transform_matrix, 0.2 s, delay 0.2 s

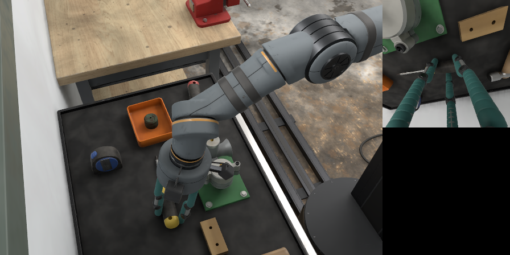R 779 56 980, 19 -2 -98, -42 90 -10, 46. Base. Camera 850 456 1775, -18 -60 -78, -95 32 -2
matrix: -0.885 -0.423 0.193 0.779 -0.434 0.901 -0.016 0.056 -0.167 -0.098 -0.981 0.980; gripper: 0.046
base: 0.000 0.000 0.000

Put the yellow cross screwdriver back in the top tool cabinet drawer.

matrix: -0.885 -0.423 0.192 0.779 -0.434 0.901 -0.017 0.056 -0.166 -0.099 -0.981 0.980; gripper: 0.065
